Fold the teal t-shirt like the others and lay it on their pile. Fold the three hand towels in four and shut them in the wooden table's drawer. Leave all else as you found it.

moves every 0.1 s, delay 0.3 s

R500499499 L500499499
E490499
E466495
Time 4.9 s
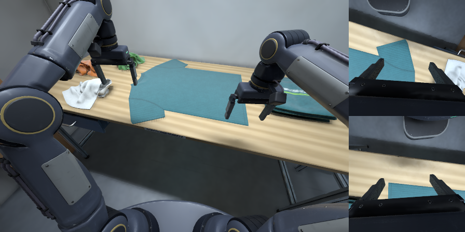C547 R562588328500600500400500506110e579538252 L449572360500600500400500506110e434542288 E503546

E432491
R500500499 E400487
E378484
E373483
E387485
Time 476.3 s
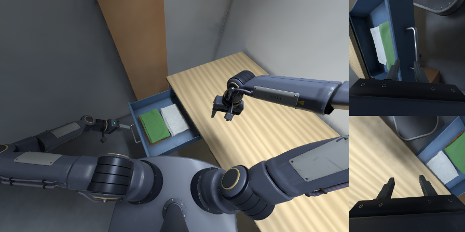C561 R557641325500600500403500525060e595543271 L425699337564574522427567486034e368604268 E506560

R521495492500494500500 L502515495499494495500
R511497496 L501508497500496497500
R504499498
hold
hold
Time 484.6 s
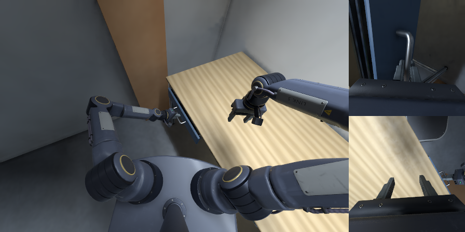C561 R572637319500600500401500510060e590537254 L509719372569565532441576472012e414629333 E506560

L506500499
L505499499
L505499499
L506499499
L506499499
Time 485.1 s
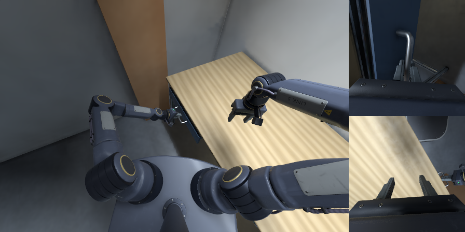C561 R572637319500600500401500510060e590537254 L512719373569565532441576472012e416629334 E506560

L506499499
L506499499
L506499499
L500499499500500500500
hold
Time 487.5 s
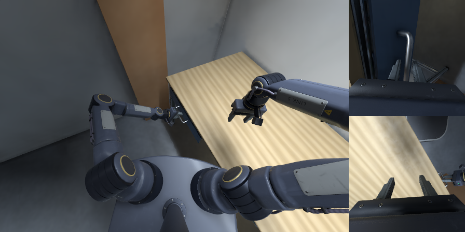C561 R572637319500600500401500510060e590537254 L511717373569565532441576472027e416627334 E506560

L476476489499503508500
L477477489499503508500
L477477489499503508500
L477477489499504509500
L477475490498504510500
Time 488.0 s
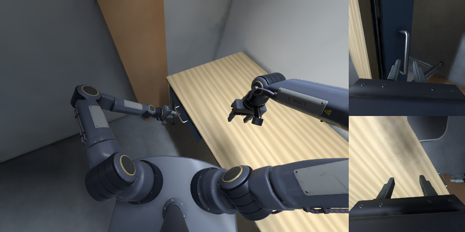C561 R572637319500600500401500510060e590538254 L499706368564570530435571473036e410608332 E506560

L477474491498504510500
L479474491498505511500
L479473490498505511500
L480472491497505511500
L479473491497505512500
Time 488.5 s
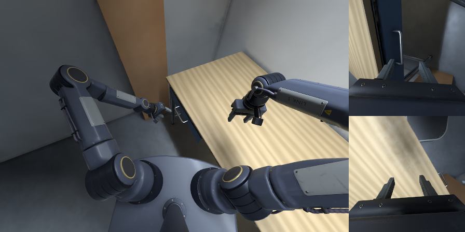C561 R572637319500600500401500510060e590538254 L486693363553581524422558476060e413582328 E506560

L479473491498505512500
L480473492498505511500
L484479493498504509500
L488485495498503507500
L494493497
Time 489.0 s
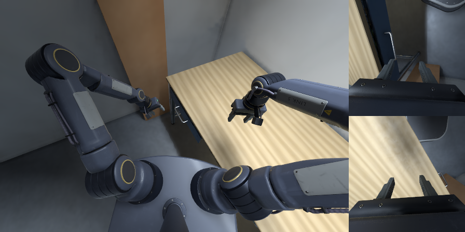C561 R572637319500600500401500510060e590538254 L475678358537591517410540482060e424559318 E506560

hold
hold
hold
L500499499
hold
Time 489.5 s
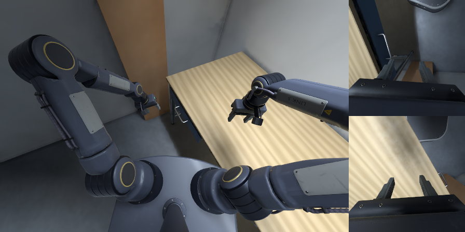C561 R572637319500600500401500510060e590538254 L470672356528595513406530485060e428551312 E506560

hold
hold
hold
hold
hold
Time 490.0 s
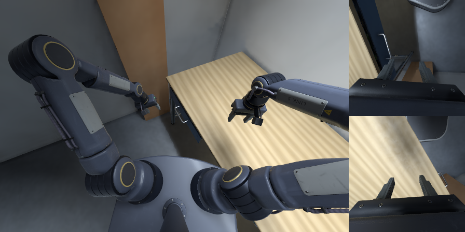C561 R572637319500600500401500510060e590538254 L470672356528595513406530485060e428551312 E506560

hold
hold
hold
hold
hold
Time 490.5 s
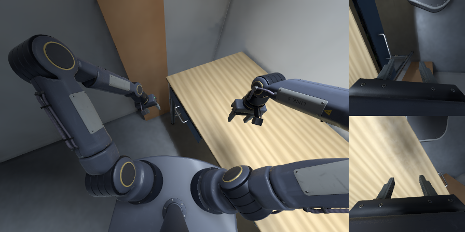C561 R572637319500600500401500510060e590538254 L470672356528595513406530485060e428551312 E506560

done
